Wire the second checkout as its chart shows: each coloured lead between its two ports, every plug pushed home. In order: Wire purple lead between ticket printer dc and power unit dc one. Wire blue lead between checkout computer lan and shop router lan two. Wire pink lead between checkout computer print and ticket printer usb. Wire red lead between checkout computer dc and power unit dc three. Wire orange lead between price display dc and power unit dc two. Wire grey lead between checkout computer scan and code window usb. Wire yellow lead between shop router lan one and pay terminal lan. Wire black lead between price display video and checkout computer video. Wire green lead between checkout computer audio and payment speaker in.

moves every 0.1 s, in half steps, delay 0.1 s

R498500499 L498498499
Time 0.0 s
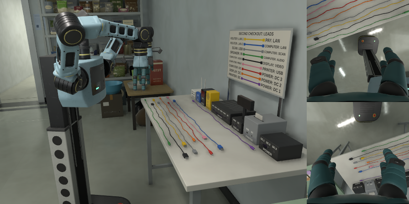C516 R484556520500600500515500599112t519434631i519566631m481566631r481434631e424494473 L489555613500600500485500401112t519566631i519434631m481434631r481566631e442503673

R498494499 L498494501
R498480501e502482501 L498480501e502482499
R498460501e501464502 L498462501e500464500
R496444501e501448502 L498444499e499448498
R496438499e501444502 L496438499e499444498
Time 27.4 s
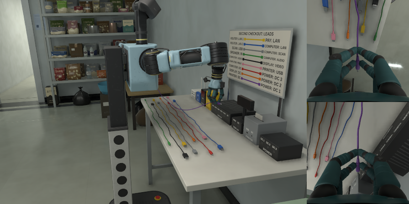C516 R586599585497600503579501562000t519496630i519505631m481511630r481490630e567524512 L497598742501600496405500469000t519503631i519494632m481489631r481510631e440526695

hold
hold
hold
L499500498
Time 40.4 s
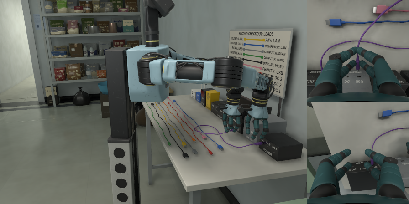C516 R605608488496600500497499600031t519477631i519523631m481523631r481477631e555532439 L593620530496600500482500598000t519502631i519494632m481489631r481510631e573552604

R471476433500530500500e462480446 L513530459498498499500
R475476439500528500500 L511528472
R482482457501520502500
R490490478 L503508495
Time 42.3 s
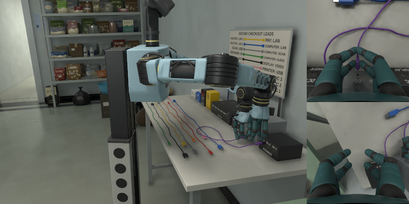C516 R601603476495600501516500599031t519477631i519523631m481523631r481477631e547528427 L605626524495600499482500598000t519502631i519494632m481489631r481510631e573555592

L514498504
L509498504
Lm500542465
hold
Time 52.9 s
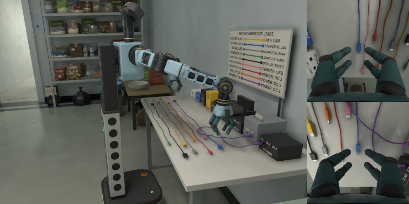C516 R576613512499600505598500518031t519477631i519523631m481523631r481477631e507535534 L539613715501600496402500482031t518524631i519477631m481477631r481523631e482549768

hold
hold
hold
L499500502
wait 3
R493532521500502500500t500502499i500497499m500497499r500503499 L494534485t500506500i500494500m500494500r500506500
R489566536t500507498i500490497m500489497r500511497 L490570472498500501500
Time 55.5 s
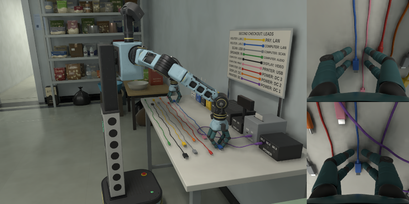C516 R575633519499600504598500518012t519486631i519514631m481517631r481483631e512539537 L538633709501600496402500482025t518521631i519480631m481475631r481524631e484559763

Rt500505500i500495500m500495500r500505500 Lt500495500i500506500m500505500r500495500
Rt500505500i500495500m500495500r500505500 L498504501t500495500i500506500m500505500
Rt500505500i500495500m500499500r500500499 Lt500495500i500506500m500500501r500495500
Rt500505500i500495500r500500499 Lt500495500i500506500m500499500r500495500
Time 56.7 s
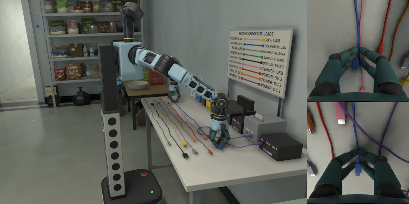C516 R575633519499600504598500518000t519495632i519507632m481513631r481488630e512539537 L538633709501600496402500482001t519509632i519493632m481478631r481513631e484559763

Ri500456460 Lt500485493i500522489m500519494r500483492
Lt500474485i500537474m500535482r500467479
Lt500467477i500545460m500544470r500460467
Lm500541471r500461468
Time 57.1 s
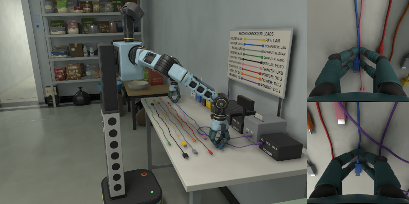C516 R575633519499600504598500518000t519497631i519507632m481513631r481488630e512539537 L538633709501600495402500482000t519509631i519494631m481483630r481509630e484559763

Lm500540472
Li500542461
hold
Lt500470479i500541462
hold
R496498501 L496498501
R487484499 L487484497
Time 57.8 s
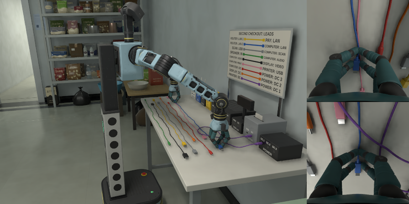C516 R575633519499600504598500518000t519497631i519507632m481513631r481488630e512539537 L538633709501600495402500482000t518506630i519496631m481484629r481509629e484559763

R475464499 L476464494
R458436497 L458436491e487472520
R443414497 L445412488
R433398498 L433398483
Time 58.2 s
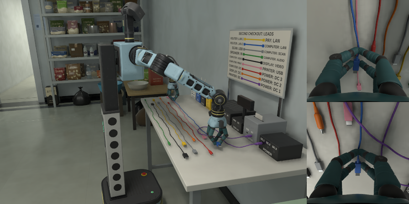C516 R571627519499600504598500518000t519497631i519507632m481513631r481488630e507537534 L534627708501600495402500482000t518506630i519496631m481484629r481509629e482557765

R429392497500498500500e395490475 L431390482501502502500
R429390497501496502500e400494482 L431388482501504502500
R437390503501492502500e412496489 L441388489501508502500
R468400526501490502500e449494496 L484404509501510502500
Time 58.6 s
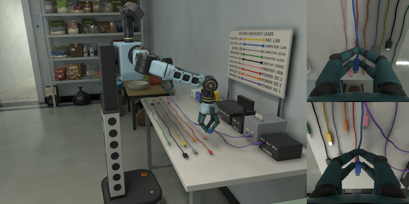C516 R559610518500600504598499519000t519497631i519506632m481513631r481488630e489534529 L523609705502600495401501483000t518506630i519496631m481484629r481509629e478550770

R504418551501488502500e494498500 L532426533501512502500
R549448571501488502500 L579456551501512502500
R579476582501488502500 L606482560501512502500
R595496586501488502500 L617498561501512502500
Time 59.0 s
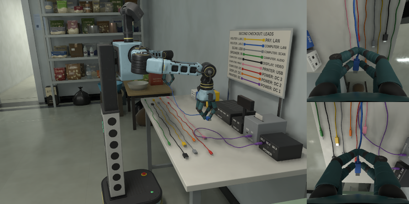C516 R561597526499600504597500525000t519497631i519506632m481513631r481488630e484534529 L528597710501600496401500490000t518506630i519496631m481484629r481509629e478545771

R599504587501488502500 L619504562500512500500
R599504587500488500500 L617506563501510498500e550494470
R593508586499488498500 L608506561501512498500
R571524597 L577512545501520498500
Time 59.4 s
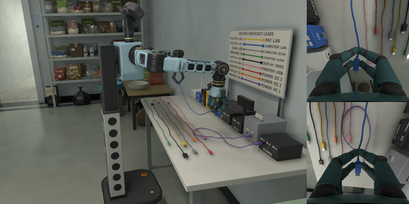C516 R578598540497600504595501532000t519497631i519506632m481513631r481488630e501533532 L549598720499600495400499496000t518506630i519496631m481484629r481509629e485544767

R546544606 L540516526499530498500
R523554614499496498500 L511522511499536496500
R509552616501494498500t500531477 L500522506501538496500
R497542609501480498500 L497524505501538498500
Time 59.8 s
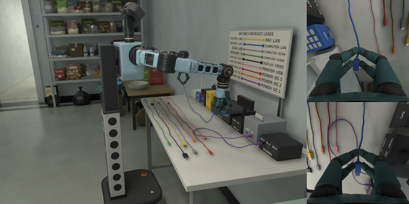C516 R586605557497600503594501535000t519497631i519506632m481513631r481488630e513534537 L556601724498600495401499512000t518506630i519496631m481484629r481509629e490544764

R493532600502468499500 L497524505502538499500
R486522591502458499500e533502520 L499524502500538500500r500462469
R483514588502454499500 L499524502500538500500
R479506587502454499500 L497524503499540498500
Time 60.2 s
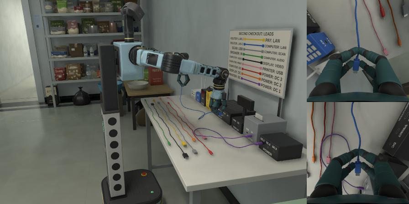C516 R586611574497600503586501551000t519497631i519506632m481513631r481488630e519536540 L557605725498600496406499534000t518505630i519496631m481484629r481509629e490546763

R477504587500454500500 L497522505499540498500
R476502586500454500500 L495522505500540500500
R476502586500454500500 L498524507500538500500
R478502585502452499500 L497524505500538500500
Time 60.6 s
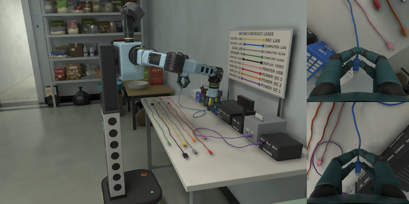C516 R582612588497600502569501572000t519497631i519506632m481513631r481488630e523536543 L556609725497600496416500555000t518505630i519496631m481484629r481509629e490547763

R476502586502454499500 L499524504500538500500
R478502585502454499500 L497522505500538500500
R478500585500454500500e538500539 L498522507500538500500e503500497
R478500585500452500500e541500544 L498522507499538498500
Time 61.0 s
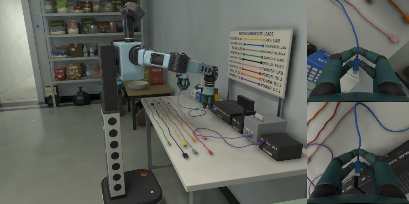C516 R579612602496600502547500588000t519497631i519506632m481513631r481488630e528537548 L556613726496600497430499572000t518505630i519496631m481484629r481509629e490548762

R480500584500452500500e540500545 L498522507499540498500
R479504583500454500500e538504547 L498522507499540498500
R481508582500454500500e537508550 L498524507502538499500
R483516580501454502500e539510558 L500524506502538499500
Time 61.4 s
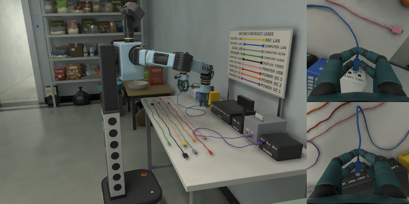C516 R576613616496600500522501598000t519497631i519506632m481513631r481488630e534537555 L556617727496600498449500586000t518505630i519496631m481484629r481509629e490549762

R487524578502454501500 L500524506500538500500
R489536574502454499500 L500524506500538500500
R492546569502456499500 L500524506500538500500
R496554559501466498500 L501528504500532500500
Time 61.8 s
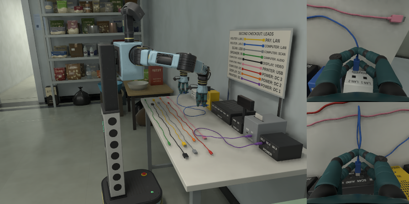C516 R574617629495600499495501600000t519497631i519506632m481513631r481488630e540539564 L557621729495600499469500595000t518505630i519496631m481484629r481509629e491550761

R499554550500478500500 L501532504500524500500
R501540533 L501526502
hold
hold
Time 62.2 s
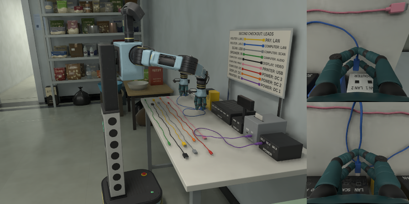C516 R574626637495600498482501598000t519497631i519507632m481513631r481488630e544544573 L557626729495600499481500598000t518505630i519496631m481484629r481509629e492552760

R496500499501500498500
hold
hold
hold
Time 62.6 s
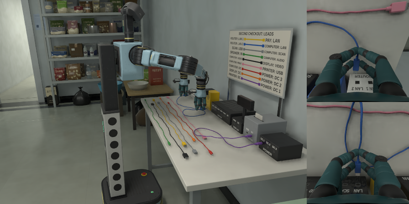C516 R574626637496600499482500598000t519497631i519507632m481513631r481488630e544544574 L557626729495600499481500598000t518505630i519496631m481484629r481509629e492552760

hold
hold
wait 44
R519500503500498500500 L520500505499496498500
R540500508500496500500 L540500510499490498500
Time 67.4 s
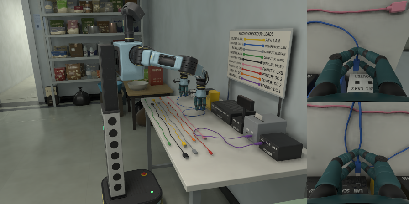C516 R574626637496600499482500598000t519497631i519507632m481513631r481488630e544544574 L557626729495600499481500598000t518505630i519496631m481484629r481509629e492552760

R550500509 L551500513500488500500
R548500509500496500500 L547502512500488500500
R535498507 L536500509502492499500
R524498504 L524498504
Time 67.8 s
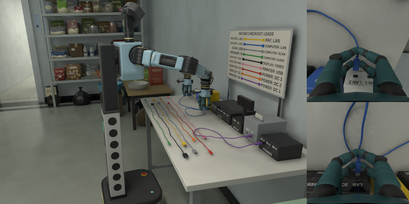C516 R582626639495600499480500598000t519497631i519507632m481513631r481488630e545545578 L566627731495600499475500597000t518505630i519496631m481484629r481509629e496553755

R517498501 L516496504501498498500
R515498502 L513498503
hold
hold
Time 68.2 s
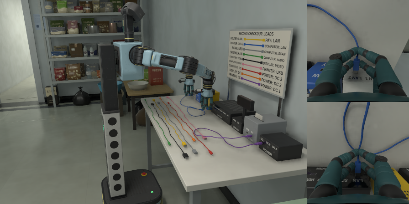C516 R585626639495600498479500598000t519497631i519507632m481513631r481488630e546546581 L569627732495600499474500597000t518505630i519496631m481484629r481509629e499553752

hold
L502498499
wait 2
R509498502 L509496502
R516498504 L518496503
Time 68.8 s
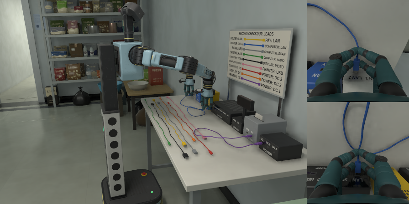C516 R586626639495600498479501598000t519497631i519507632m481513631r481488630e546546581 L569627732495600499474500597000t518505630i519496631m481484629r481509629e499553751

R522496504e505494519 L522496504
R522496504 L524498504
R526496505 L524498504
R526498505 L526498505
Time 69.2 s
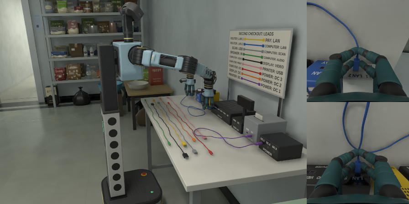C516 R587626640495600498479501598000t519497631i519507632m481513631r481488630e547546584 L570626732495600499474500597000t518505630i519496631m481484629r481509629e501553748

L522500504
R518498503
hold
hold
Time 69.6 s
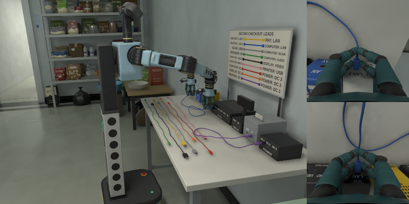C516 R588626640495600498479501598000t519498631i519507632m481513631r481488630e547546585 L572626732495600499474500597000t518505629i519496631m481484629r481509629e503553746

R505500503 L507500502
R496500499 L496500499
R494500500501500498500 L494500500
hold
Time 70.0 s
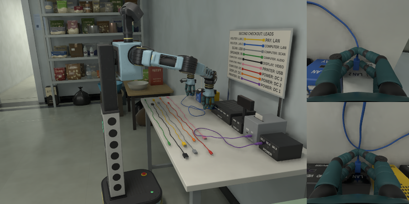C516 R588626640495600498479501598000t519497631i519507632m481513631r481488630e547546584 L571626732495600499474500597000t518505629i519496631m481484629r481509629e502553747

R496498499
hold
hold
hold
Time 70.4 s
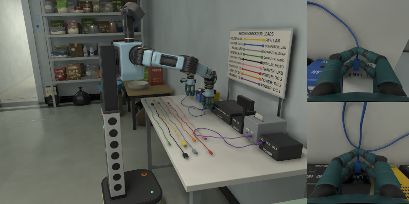C516 R588626640495600499479500598000t519497631i519507632m481513631r481488630e547545583 L571627732496600499474500597000t518505629i519496631m481484629r481509629e501553749

hold
hold
R494498500
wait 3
R502498501 L504498501
R509498502 L511498503
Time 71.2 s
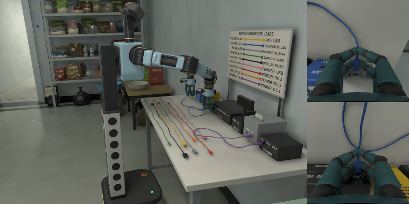C516 R588626640496600499479500598000t519497631i519507632m481513631r481488630e547545582 L571627732496600499474500596000t518505629i519496631m481484629r481509629e500553750

R514498504 L516498504
R518498503 L520498505
R518498503
hold
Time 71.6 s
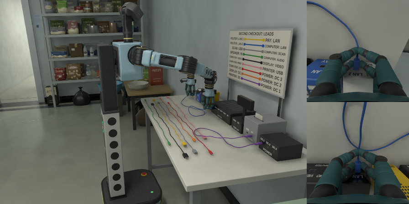C516 R588626640495600499479500598000t519498631i519507632m481513631r481488630e547546584 L572626732495600499474500597000t518505629i519496631m481484629r481509629e502553747

hold
hold
R507498502 L509498504
R500498500 L502498501
R498498501 L502500501
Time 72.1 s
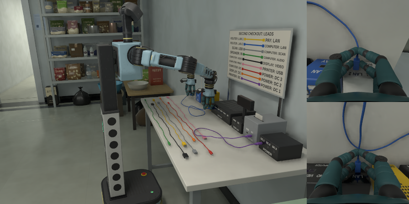C516 R588626640495600499479500598000t519498631i519507632m481513631r481488630e547546585 L572626732495600499474500597000t518505629i519496631m481484629r481509629e502553746

L502498501
hold
hold
hold
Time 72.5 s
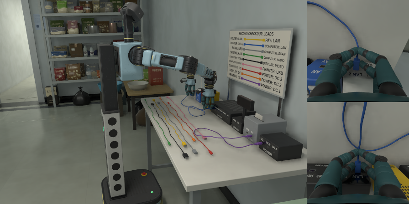C516 R588626640495600499479500598000t519498631i519507632m481513631r481488630e547546583 L571626732495600499474500597000t518505629i519496631m481484629r481509629e501553748

R502498501t499527480i500459465m500460470r500539471 Lt501475483i500538467m500536476r500465473
R504498501t499510492i500478485m500477487r500523487 L507498502t500491494i500519486m500522490r500481489
Rt499488499i500506497m500501498r500499498 Lt500511500i500492498m500501499r500505499
R504496501t500480501i500516500m500510501r500490501 L507496502t500518501i500481500m500493501r500514501
Rt500479501i500520501m500511501r500489501 L505494503t500518502i500478501m500492502r500515502
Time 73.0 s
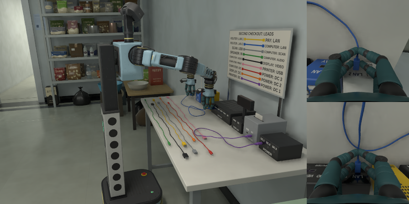C516 R588626640495600499479500598000t519495630i519506630m481513631r481487630e547546583 L572626732495600499474500597000t518507629i519496630m481483630r481510630e501553748

R500492500t500486501m500511501r500489501 L498490501t500511502i500481502m500493502e503488503
R491482498t500496500i500507500m500505500r500495500 L489470499i500493501m500497501r500505501
R487468497i500501500m500501500r500499500 L480446495
R482454497500502500500 L462426490500496500500t500499500i500502500m500501500r500499500
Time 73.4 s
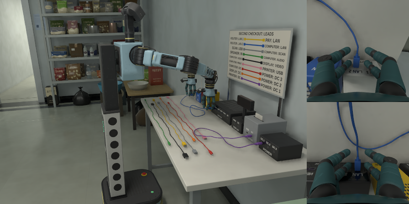C516 R589625640495600499479500598033t519475631i519524631m481524631r481476631e547545583 L573625733496600499474500597032t518524631i519475631m481476631r481524631e501551749

R481444497500506500500 L441416483498492501500
R472442495500514500500 L418424481498484501500
R462444496500520500500 L401440486498476501500
R450450493500524500500e493472469 L391464510499470502500
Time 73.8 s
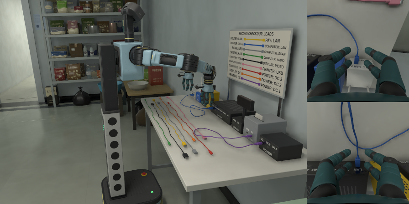C516 R586617639496600499482500598030t519477631i519523631m481523631r481477631e546541579 L565612730497600499470500595030t518523631i519477631m481477631r481523631e495547758

R442460491500526500500 L392484536499468502500
R435470491501528502500 L400500565499468502500
R432480494501528502500 L409512583499466502500e406488551
R431494497501528502500 L416518594499466502500
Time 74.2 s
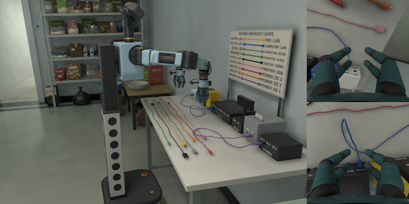C516 R577610638497600500497500600030t519477631i519523631m481523631r481477631e544537572 L548608734498600498454501589030t518523631i519477631m481477631r481523631e480545770

R431506498501528502500 L419520597499466502500
R434520502501528502500 L421520597501466502500
R439528505501526502500 L426518591501468502500
R458524506500518500500 L445512565501478502500
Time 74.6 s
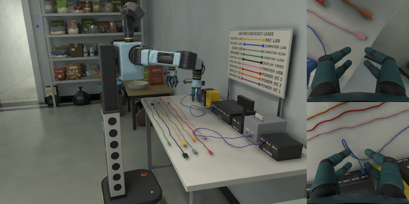C516 R566610638496600501513500599030t519477631i519523631m481523631r481477631e542537567 L534611750498600497438501578030t518523631i519477631m481477631r481523631e464543777

R476514503
hold
hold
hold
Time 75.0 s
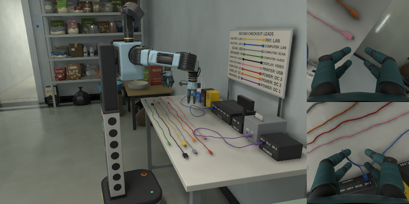C516 R561613639497600501521500598030t519477631i519523631m481523631r481477631e542539567 L528613759498600497430501572030t518523631i519477631m481477631r481523631e456542778

hold
hold
hold
R501500498 L497498497
hold
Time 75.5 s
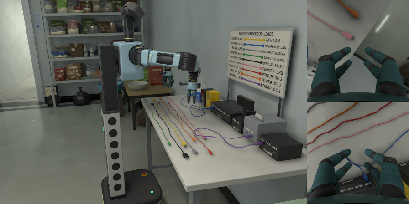C516 R561613639496600501521500598030t519477631i519523631m481523631r481477631e542539567 L528613759497600497430500572030t518523631i519477631m481477631r481523631e456542778

hold
hold
hold
B500498499
B501490497
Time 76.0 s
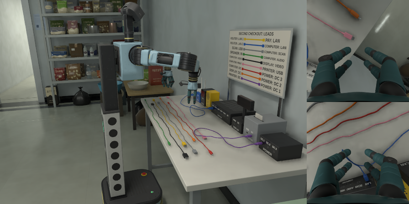C516 R561613639496600501521500598030t519477631i519523631m481523631r481477631e542539567 L527613759497600497430500572030t518523631i519477631m481477631r481523631e456542778

B501479493
B501468489
B502458486
B502448483
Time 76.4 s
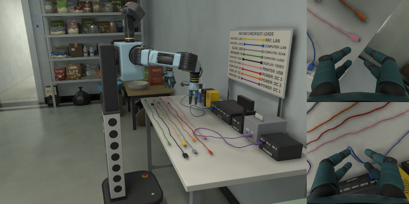C516 R563613630497600501523500597030t519477631i519523631m481523631r481477631e543539558 L532613751497600496432501573030t518523631i519477631m481477631r481523631e461542771

B502441481
B502436479
R498498499500500500500 L498498499 B503433477
B502431477
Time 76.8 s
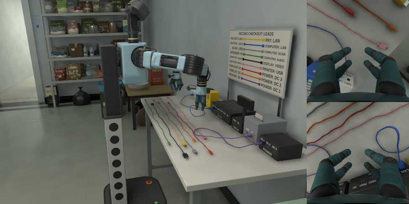C516 R569613601496600501528500596030t519477631i519523631m481523631r481477631e545539531 L544613723497600497436500577030t518523631i519477631m481477631r481523631e475542748

B502431477
B502433478
B502437478
B502443481
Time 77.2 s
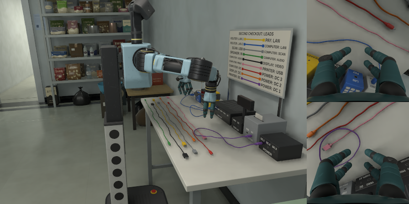C516 R575613566496600502534500594030t519477631i519523631m481523631r481477631e546539497 L558613689497600497441500581030t518523631i519477631m481477631r481523631e490542718

B502450483
B502459487
B501470490
B501481494
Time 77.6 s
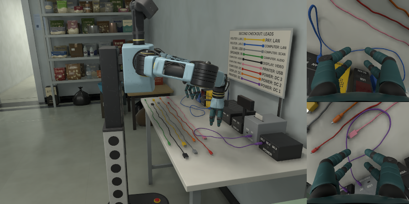C516 R577613538496600502539500592030t519477631i519523631m481523631r481477631e544539472 L566613662497600498445500584030t518523631i519477631m481477631r481523631e500542696

hold
hold
hold
R491498507500512500500 L479500537500486500500 B500499500
